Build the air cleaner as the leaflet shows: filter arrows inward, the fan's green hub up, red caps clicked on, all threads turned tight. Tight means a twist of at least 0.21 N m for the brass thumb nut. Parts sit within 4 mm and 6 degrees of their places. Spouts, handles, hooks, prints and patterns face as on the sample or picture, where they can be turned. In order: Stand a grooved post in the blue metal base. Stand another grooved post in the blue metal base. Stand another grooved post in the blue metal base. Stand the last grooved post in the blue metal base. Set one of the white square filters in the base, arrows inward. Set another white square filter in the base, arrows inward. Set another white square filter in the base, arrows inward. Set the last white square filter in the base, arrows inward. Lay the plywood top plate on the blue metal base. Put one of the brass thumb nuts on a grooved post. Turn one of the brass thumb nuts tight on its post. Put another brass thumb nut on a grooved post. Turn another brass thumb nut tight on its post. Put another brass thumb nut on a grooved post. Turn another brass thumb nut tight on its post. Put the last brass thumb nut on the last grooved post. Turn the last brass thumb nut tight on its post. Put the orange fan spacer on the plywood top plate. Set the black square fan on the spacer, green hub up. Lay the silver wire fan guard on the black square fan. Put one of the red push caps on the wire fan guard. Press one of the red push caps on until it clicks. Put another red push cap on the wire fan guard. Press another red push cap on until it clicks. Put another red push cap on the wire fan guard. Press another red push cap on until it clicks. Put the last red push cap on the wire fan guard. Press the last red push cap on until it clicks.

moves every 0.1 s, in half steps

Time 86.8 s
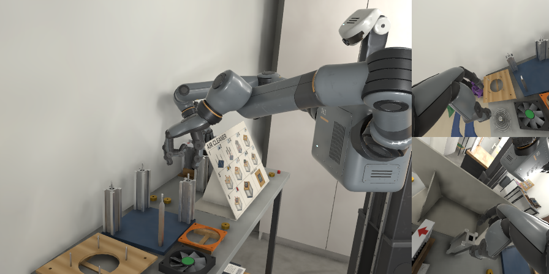C517 R506629627501600500577499436033t517513624i527580625m506544575r487540567e569561636 L490589475500600501599500490031t517487624i526421625m506457574r487460567e577522408

R502524500500498502500
hold
hold
hold
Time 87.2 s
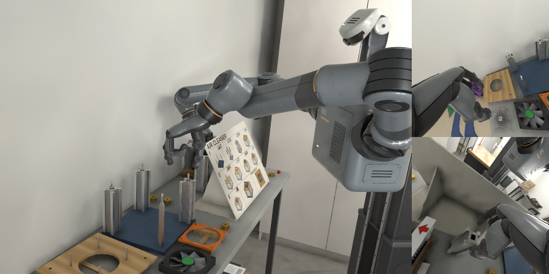C517 R506632627500600500577500437033t517513624i527580625m506544575r487540567e568562636 L490588475500600501599500490031t517487624i526421625m506457574r487460567e577522408

R500516498
R500532498
R500536500
R500534500
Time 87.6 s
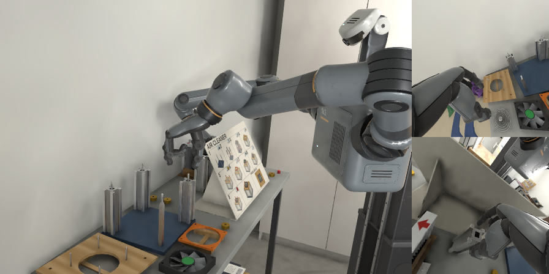C517 R506637627501600500577500437033t517513624i527580625m506544575r487540567e568565636 L490589475500600501599500490031t517487624i526421625m506457574r487460567e577522408

R502532500
R500528500
R500516500
hold
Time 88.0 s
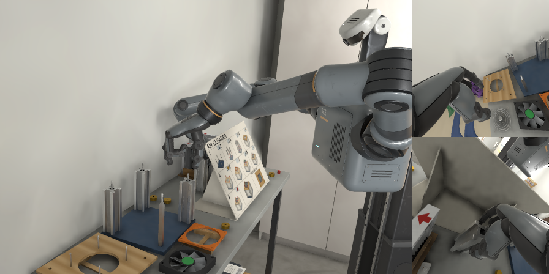C517 R506643627501600500577500437033t517513624i527580625m506544575r487540567e567567635 L490589475500600501599500490031t517487624i526421625m506457574r487460567e577522408

R500500500
hold
Rt500503500i500497500
Rt500505500i499495500
hold
Rt500504500i499495500
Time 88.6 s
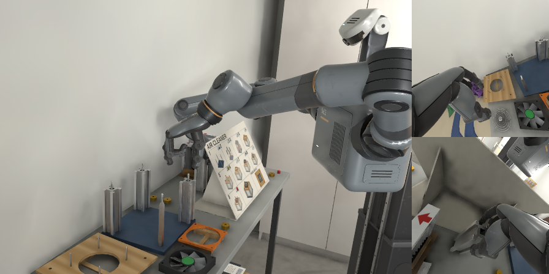C517 R506643627500600500577500437028t517516624i526577625m506544575r487540567e567567635 L490589475500600501599500490031t517487624i526421625m506457574r487460567e577522408

Rt500504500i499495500
Ri499495500
Rt500504500i499495500
Rt500504500i499494500
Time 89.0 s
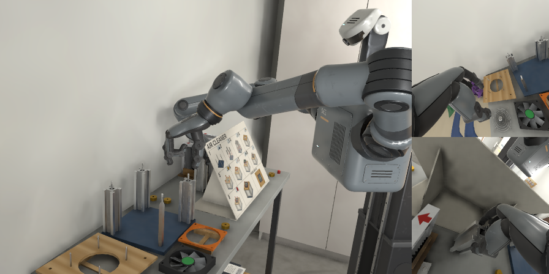C517 R506643627500600500577500437021t517520624i526571625m506544575r487540567e567567635 L490589475500600501599500490031t517487624i526421625m506457574r487460567e577522408

Rt500504500i499494500
Rt500504500i499494500
Rt500504500i499494500
Rt500499500i499494500
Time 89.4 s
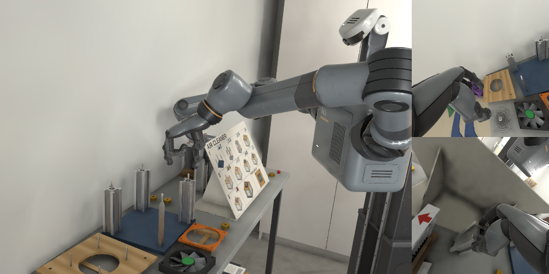C517 R506643627500600500577500437014t517523624i525564625m506544575r487540567e567567635 L490589475500600501599500490031t517487624i526421625m506457574r487460567e577522408

Rt501507498i500493497m500500499r500500499
Rt502516496i499486494m500500497r500500497
Rt502521495i499484493
Rt502519495m500500497r500500497
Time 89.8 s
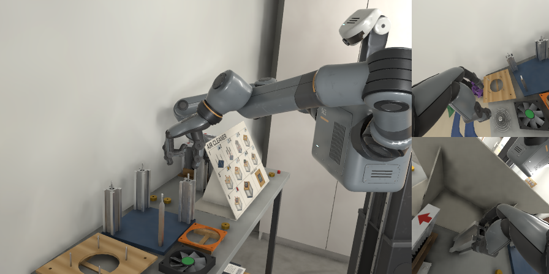C517 R506643627500600500577500437012t516524623i525562624m506544572r487540564e567567635 L490589475500600501599500490031t517487624i526421625m506457574r487460567e577522408

Rm500500497r500500497
Rm500500497r500500497
Rm500500497r500500497
R500494500
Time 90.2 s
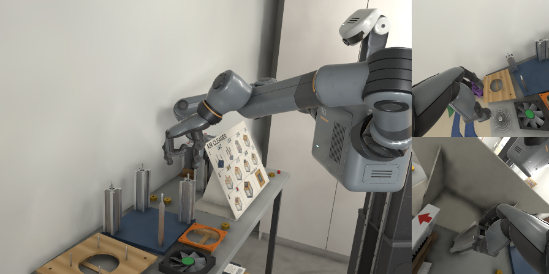C517 R506643627500600500577500436012t515525623i525562624m506544569r487540561e567567635 L490589475500600501599500490031t517487624i526421625m506457574r487460567e577522408

R500478500m500500497r500500497
R500454500502502500500t504519495i498483493m500500497
R500428498502506500500t504521494i498481492m500500497r500501498
R502406498500510500500m500500497
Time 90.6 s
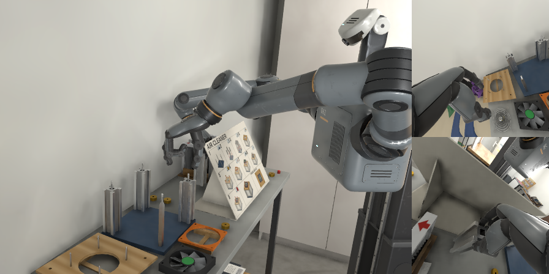C517 R506634627500600501576500435012t515525623i525562624m506544566r487540558e568563636 L490589475501600501599500490031t517487624i526421625m506457574r487460567e577522408

R502394498500512500500t505521494m500501498r500501499e516454506
R502390498500512498500r500501499e516454502
R500392498500512498500
R496394494498514500500
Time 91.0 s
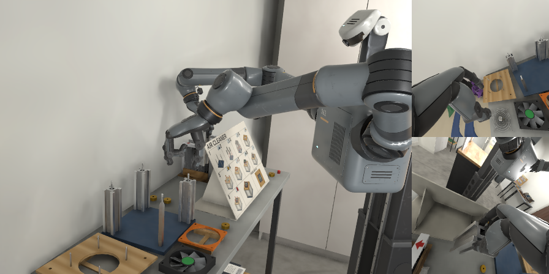C517 R506611627501600501570500428012t516525623i525562624m506545564r487542557e572554637 L490589475501600501599500490031t517487624i526421625m506457574r487460567e577522408

R484402476498518500500
R473412456500524500500
R459440433500528500500
R449466417500530500500
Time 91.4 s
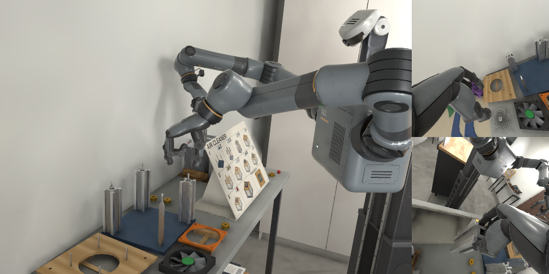C517 R501593618501600501556500417012t516525623i525562624m506545564r487542557e570551635 L490588475500600501599500490031t517487624i526421625m506457574r487460567e577522408

R443486409500530500500
R443496409500530500500e462506481
R443500409500530500500e460504477
R443500409500530502500
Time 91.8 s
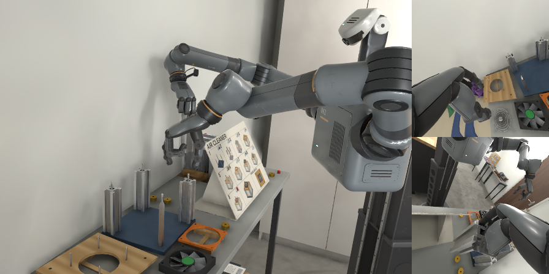C517 R488592598502600501536500407012t516525623i525562624m506545564r487542557e561553631 L490589475500600501599500490031t517487624i526421625m506457574r487460567e577522408

R445500407498530502500
R447498405498530502500
R451498403500532502500
R459498401500534502500
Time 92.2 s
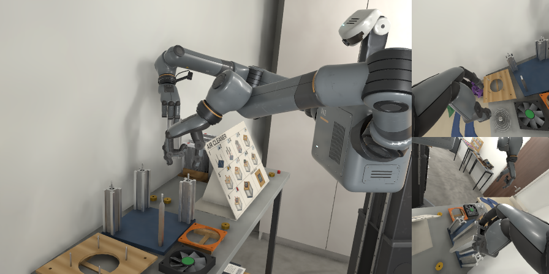C517 R477592578501600501514500401012t516525623i525562624m506545564r487542557e552555625 L490589475500600501599500490031t517487624i526421625m506457574r487460567e577522408

R473500400500536502500e480498484
R483498398500538502500e488492488
R493498400500538502500e490490490
R499498398500538502500
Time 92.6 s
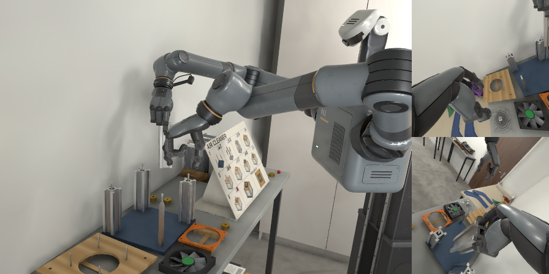C517 R472592556502600501486501401012t516525623i525562624m506545564r487542557e549554622 L490589475501600501599499490031t517487624i526421625m506457574r487460567e577522408

R501498396498538502500
R505498396498536502500
R507496396500536502500
R509496396500538502500
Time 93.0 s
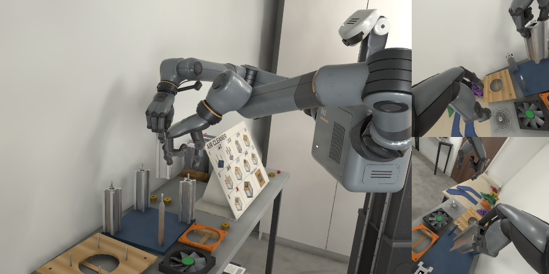C517 R473591534502600500459501409012t516525623i525562624m506545564r487542557e545553617 L490589475501600501599500490031t517487624i526421625m506457574r487460567e577522408

R509494400500536502500e473488464
R509496412500530502500t506521494r500501499e473484460
R507504438500522502500
R504512466498512500500
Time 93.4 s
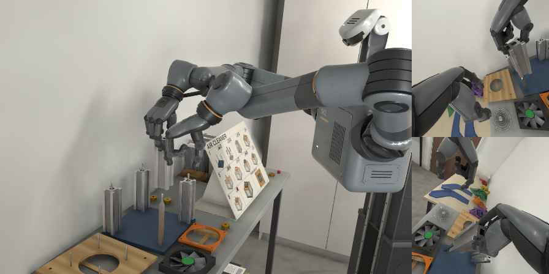C517 R475591515501600501440501420012t517525623i525562624m506545564r486543556e539551609 L490589475501600501599500490031t517487624i526421625m506457574r487460567e577522408

R502508486498506500500
hold
R502498502
hold
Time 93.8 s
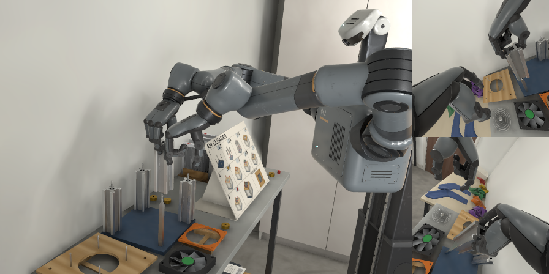C517 R475593513501600500438500422012t517525623i525562624m506545564r486543556e538552608 L490589475501600501599500490031t517487624i526421625m506457574r487460567e577522408

R502500500
R500510500500498504500
R500522500
R500532502500500502500
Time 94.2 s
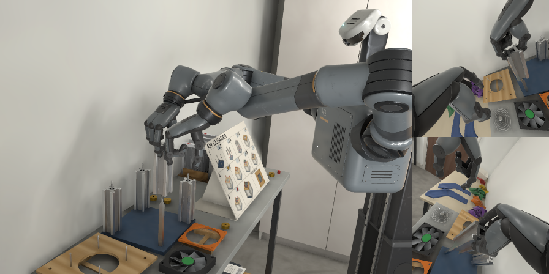C517 R475595513499600500438499421012t517525623i525562624m506545564r486543556e538553609 L490589475500600501599500490031t517487624i526421625m506457574r487460567e577522408

R500532502
R502526500
R502518498
R502514498
